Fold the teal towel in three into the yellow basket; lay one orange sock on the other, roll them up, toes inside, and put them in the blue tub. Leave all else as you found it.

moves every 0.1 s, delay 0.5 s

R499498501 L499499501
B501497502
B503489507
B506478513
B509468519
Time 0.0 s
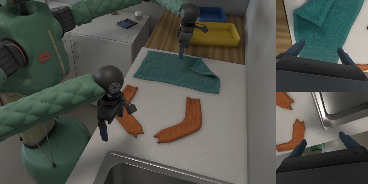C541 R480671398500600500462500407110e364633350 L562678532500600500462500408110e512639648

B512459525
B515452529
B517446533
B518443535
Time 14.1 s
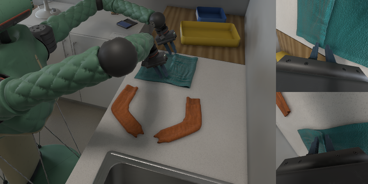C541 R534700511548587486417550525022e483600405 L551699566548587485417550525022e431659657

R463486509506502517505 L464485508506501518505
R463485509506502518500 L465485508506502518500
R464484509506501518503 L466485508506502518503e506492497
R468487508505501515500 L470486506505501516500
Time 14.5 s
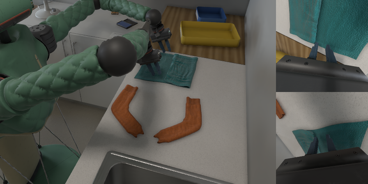C541 R524697514537592488412539527032e483599404 L542697569537592488412538528032e428658659

R474488506504501513500 L475488505504501513500
R484492503 L485493503
L495496501501500502500
R498499500500500501500 L499498499
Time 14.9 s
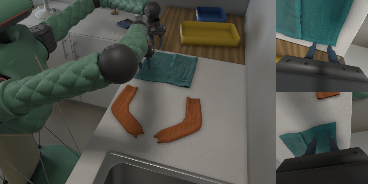C541 R507691519509600497406510532040e485604399 L525690573509600497406510532040e428656658

R499499499
hold
hold
hold
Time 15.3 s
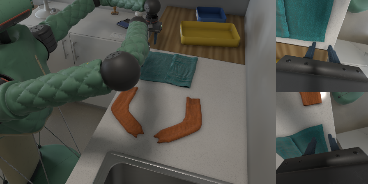C541 R502689520500600499405501533040e486607397 L521688575501600500406501533040e428654658

R498498499 L498498499
R498497498
hold
hold
hold
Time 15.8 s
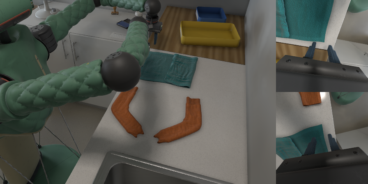C541 R502689520500600500405500533040e486607397 L521688574500600500406501533040e429654658

R498507498 L498506497
R498515496 L497514496500499500500
R499520495500499500500 L497519496
R499521494 L497520496500499500500
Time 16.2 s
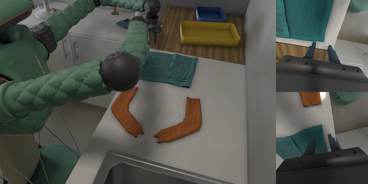C541 R501688520500600500405500533040e486607397 L521688574500600500406501533040e428654658

R499519495500499500500 L497519496500499500500
R499515496e505510503 L497515496500499500500
R499512498501499499500 L497512498
R498510499 L498509499
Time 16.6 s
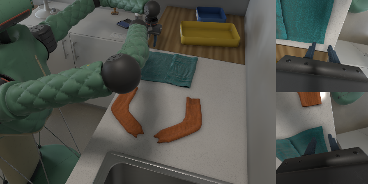C541 R501694519500600499405500532040e487610396 L520694573500600500405500532040e428656658

R498509499500500500500 L499508499
R499508499500500500492 L500507498500500500492
R500504499500500500500 L501505498
R501501498500500500487 L501501498500500500484
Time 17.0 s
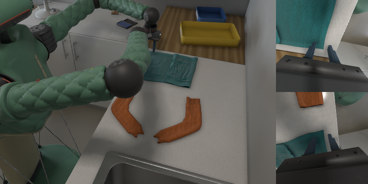C541 R501702517500600500405500531040e489613396 L519702572500600500405500531040e428657659

R502499498 L501498499
R502499498500500500493 L501498499500500500492
R502499498 L502498498
R502500498500500500493 L502499498500500500493
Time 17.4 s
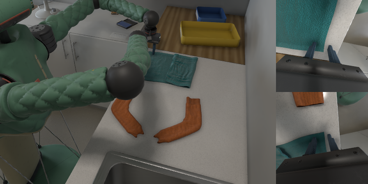C541 R501705517500600500405500531024e489615396 L520705572500600500405500531030e428658658

R502500498 L502499498
R502500498500500500495 L501498498501500500495
R502499498500500500495 L502498499
R502499498 L502499499
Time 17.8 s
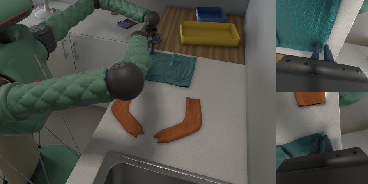C541 R503705517500600500405500531009e489615396 L521705572500600499405500531008e429658658

hold
hold
R499499499500500500490
hold
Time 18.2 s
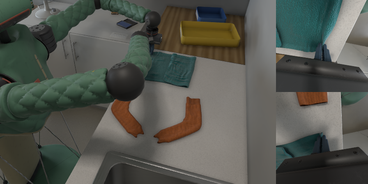C541 R504705516500600500405500531004e490616395 L522705572500600500405500531004e430658658

R501498498 L500497499
R506490497500500501500 L506489497500499501500
R513481496501499503500 L513481495501499503500
R518473494502499504500 L518473494501499504500e529490485
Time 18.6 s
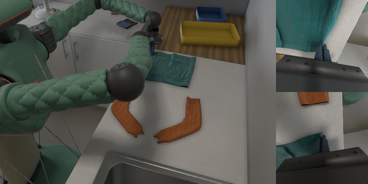C541 R504705516500600500405500530003e490616395 L522705571500600500405500531004e430658657

R521469492502499505500 L521469493502499505500e529488485
R522467493501499505500 L522467493502499505500e532488482
R522468494501499505500 L522468493502499505500e532490481
R522469494502499505500 L522470494502499505500e533490479
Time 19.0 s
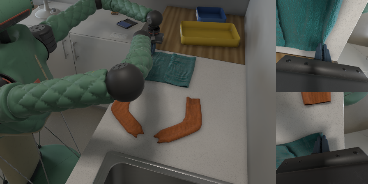C541 R508700515497600501404497529003e489616394 L526700570497600501405497530004e434657656

R523475493502499506500 L523474493502499505500e532489478
R525482492502499507500 L525480492502499506500
R526490492502499507500 L526488492502499507500
R528498491502499507500 L528497491503499507500e534489472
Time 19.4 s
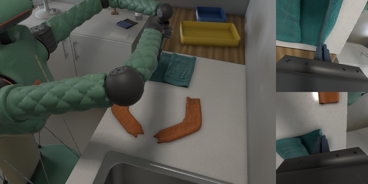C541 R518687513489599503405489528003e489615391 L536687568489599503405489528004e446651649

R530505491502500508500 L529504491503499508500e532480470
R531510490502500509500 L530508491503500508500e533476466
R530514490502500508500 L530512491502500508500e534480463
R530515491503500508500 L531514490502500508500e534483460
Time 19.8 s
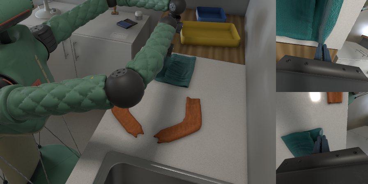C541 R530681510480598505406479526003e490619390 L548681565480598505406479526004e458647640

R530515491503500508500 L530514491503500507500e537487456
R525515492502500507500 L526513492503500506500e532488458
R520514493501500506500 L521513493502500506500e530493460
R515513495501500505500 L517512495502500505500e525502466
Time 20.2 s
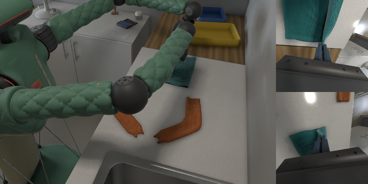C541 R542685506469595508409468525003e493628393 L560685561469595508409468525004e471637627

R513513495501500504500 L513513495502500504500e524511470
R511514496501500504500 L512514496501500504500e523515472
R510513496501500504510 L511513496501500504510e522515472
R507508497501500503509 L508508497501500503506
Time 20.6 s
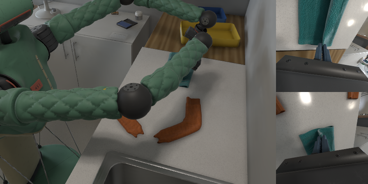C541 R555693503458590511413456524003e496637398 L573692558458590511413457524004e481631612

R504500497501500502518 L505502497501500502515
R503494498 L502496498
R504494498 L502494497
R510496496 L509495496
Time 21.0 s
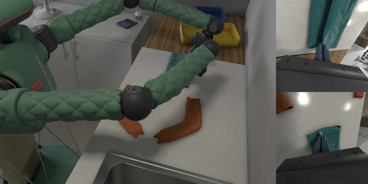C541 R559699502453587512416451523003e497643402 L578698557453588512416452523006e488633604

R516497495 L515497495
R518497494500500499500 L517497494500500499500
R516496494500500498504 L517495494
R513492495499500496500 L514492495499501497500
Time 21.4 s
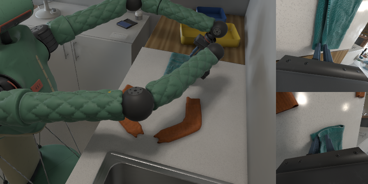C541 R562698501451586513417450523021e497644404 L580698556452587513416450523021e490634601

R510487496498500494509 L511489495499501495511e510502480
R507479497497500490500 L508481498498500491500e503494491
R505474497496501487507 L506475497497499487519
R501475498496506487500 L501474499497495486500
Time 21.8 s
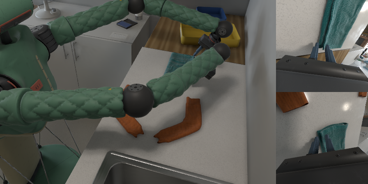C541 R570698499453587513416451523025e498645409 L589697553452587513416451523021e495635593

R496481500496512489500 L497479500498490488500
R491490502496521492500e496486491 L492487502500482491500
R486496503497529495503e497487489 L487493503500474494503
R482499504497533498500 L482498505501469496500
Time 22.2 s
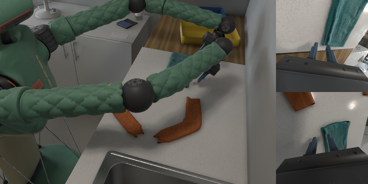C541 R574689498467594509410465527041e497637408 L592690553465593509410464524040e493631594

R480501504498535499500 L479501506501466497500e486503521
R480502504498536498500 L479502506501465497500e485502521
R480501503498536498504 L479501507501464497504e486503520
R480501504498535499500 L479502507501464498500e485505520
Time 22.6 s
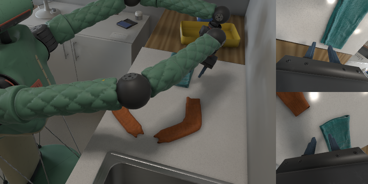C541 R570686499480597512422477558044e494627400 L588685554476597500403476494043e486627605

R480502503498536499500 L479502507501464498500e483503520
R481503503498537499500 L480502507501464498500e483503519
R482502502498535499503 L481501507501466498503e484503517
R483501502498531499500 L483502507501469498500e486502514
